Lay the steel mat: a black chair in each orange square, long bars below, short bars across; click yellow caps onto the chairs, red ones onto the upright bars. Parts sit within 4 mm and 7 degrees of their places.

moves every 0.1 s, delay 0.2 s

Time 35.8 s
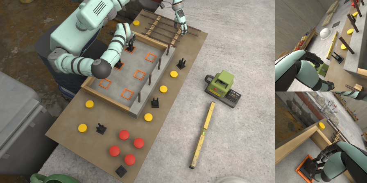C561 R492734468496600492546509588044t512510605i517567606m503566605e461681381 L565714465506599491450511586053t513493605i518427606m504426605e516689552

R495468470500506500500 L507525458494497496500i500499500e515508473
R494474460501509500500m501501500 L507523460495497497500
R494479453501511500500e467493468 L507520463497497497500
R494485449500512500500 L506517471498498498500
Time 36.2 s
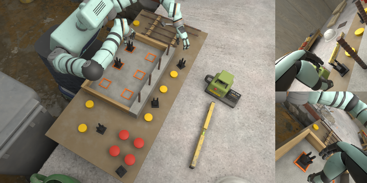C561 R490720455496600494554508584053t512506605i517572606m503572605e451675371 L569725446511598483446520582050t513492605i518429605m504428605e523692541

R494489448500513500500 L504513479
R494493448500515500500 L501509487
R494496447499516500500 L500506493
R494497447499516500500 L499502497
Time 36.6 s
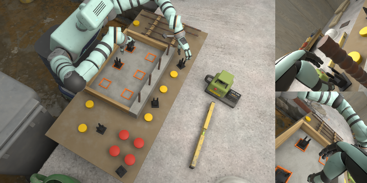C561 R488716433495600496570506572054t512506605i517572606m504572605e433674357 L572732436512598482445522580052t513493605i518428605m504428605e526695533

R495498447500516500500
R495500447500517500500
R496501446499518500500
R496501446499518499500
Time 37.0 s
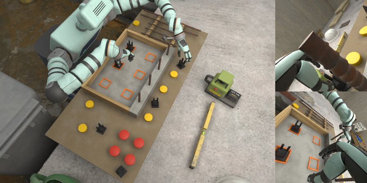C561 R486715409495600498585506552054t512506605i517572606m504572605e416678347 L572733436512597481445522580052t513493605i518428605m504428605e526696532

R496502447500518499500
R496503447500518500500e472508495
R497503447499518500500
R497503448499518499500
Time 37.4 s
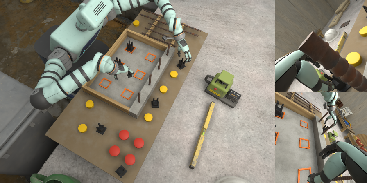C561 R485717386495600500596505527054t512506605i517572606m504572605e401683343 L572733435513597481445522580052t513493605i518428605m504428605e526696532

R497503448499519499500
R498503447499519499500
R498504447499518500500
R498505448499518500500
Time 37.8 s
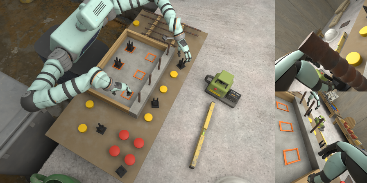C561 R484718362497600501600503500054t512506605i517572606m504572605e391687342 L572733436513597481445522580052t513493605i518428605m504428605e526696532

R499505448499518499500
R499505448499518499500
R499505447498517499500
R500505447498517499500
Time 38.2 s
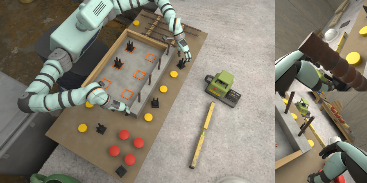C561 R483721339497600502596503473054t512506605i517572606m504572605e388689342 L572733435513597482445522580052t513493605i518428605m504428605e526696532

R500505448499516499500e512498499
R501506448499515500500e515500498
R502505448498515500500e520503497
R501507448498514499500e522503497
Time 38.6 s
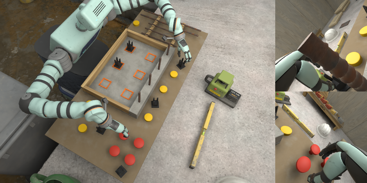C561 R484724315498600502587502451054t512506605i517572606m504572605e391689342 L572733435513597482445522580052t513493605i518428605m504428605e526696532

R502508449498513499500e525503498
R502508453498511500500
R503509458498510500500
R502510466498507500500
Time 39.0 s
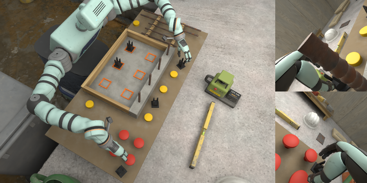C561 R484728293499600502576502435054t512506605i517572606m504572605e400691341 L572733435513597482445522580052t513493605i518428605m504428605e526696532

R502509475498504499500
R501508485
R501506494499500500500
R500502499
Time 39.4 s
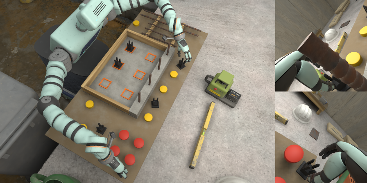C561 R485732281500600501571501430054t512506605i517572606m504572605e408694340 L572733435513597482445522580052t513493605i518428605m504428605e526696532

hold
hold
hold
hold
R500498502 L500499501
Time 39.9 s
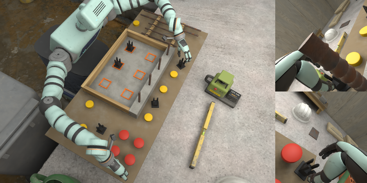C561 R485733280500600500571500430054t512506605i517572606m504572605e409694340 L572733435513597482445522580052t513493605i518428605m504428605e526696532

R500498503 L500499502
hold
hold
L499503501t500499500i500501500m500502500
L499508500500501500500t500495500i500505500m500505500
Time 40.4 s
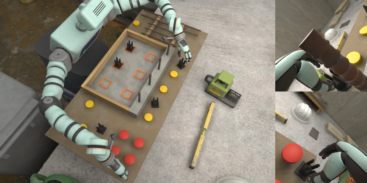C561 R486733280500600500571500430054t512506605i517572606m504572605e409694340 L572733436513597482445522580052t513493605i518428605m504428605e526696532

R500498502 L499514500
L499519501i500505500m500505500
L499522501t500496500i500505500m500505500
L499520501t500496500i500505500m500505500
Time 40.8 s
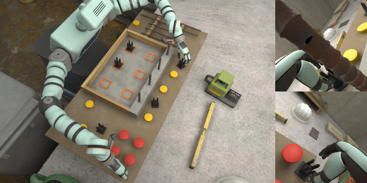C561 R486733280499600500571500430054t512506605i517572606m504572605e409694340 L572740436512598482445522581044t513489605i518433605m504433605e527699532

L499514501t500496500i500505500m500505500e502505495
L499508501t500496500i500505500m500505500
L499503501t500496500i500505500m500505500
Lt500496500i500505500m500505500
